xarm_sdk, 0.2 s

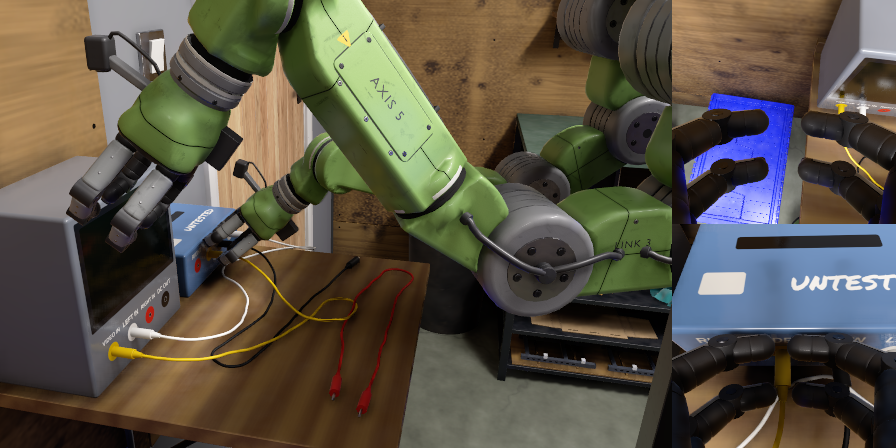R 651 -87 913, 78 1 -62, 0 -100 -1, 7, tips 19 -13 130, 18 10 129, -18 13 129, -18 -13 130. L 572 314 1125, 60 4 -80, 7 -100 0, 19, tips 18 18 130, 18 -17 131, -18 -18 130, -18 18 131. Base. Camera 287 749 1324, 18 -91 -38, -98 -20 1
right.set_servo_cartesian([651.0, -86.9, 913.5, -179.4, -51.5, -0.3])
right.set_gripper_position(47)
right.move_thumb(19.0, -12.8, 129.6)
right.move_index(18.4, 10.2, 129.1)
right.move_middle(-18.4, 12.6, 129.4)
right.move_ring(-18.4, -13.3, 129.8)
left.set_servo_cartesian([571.7, 314.4, 1124.7, 179.7, -36.9, 4.3])
left.set_gripper_position(130)
left.move_thumb(18.4, 17.8, 130.3)
left.move_index(18.4, -17.5, 130.9)
left.move_middle(-18.4, -18.0, 130.4)
left.move_ring(-18.4, 17.9, 130.8)
base.move(0.0, 0.0, 0.0)

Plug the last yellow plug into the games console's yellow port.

right.set_servo_cartesian([634.9, -88.0, 934.3, -179.5, -49.7, -0.1])
right.set_gripper_position(123)
right.move_thumb(19.0, -16.9, 130.5)
right.move_index(18.4, 16.9, 130.4)
right.move_middle(-18.4, 18.5, 130.6)
right.move_ring(-18.4, -18.5, 130.6)
left.set_servo_cartesian([561.6, 271.7, 1108.5, 179.7, -36.9, -3.9])
left.set_gripper_position(131)
left.move_thumb(18.4, 18.0, 131.2)
left.move_index(18.4, -17.6, 130.9)
left.move_middle(-18.4, -18.1, 130.4)
left.move_ring(-18.4, 18.0, 130.4)
base.move(-0.2, 0.1, 0.0)
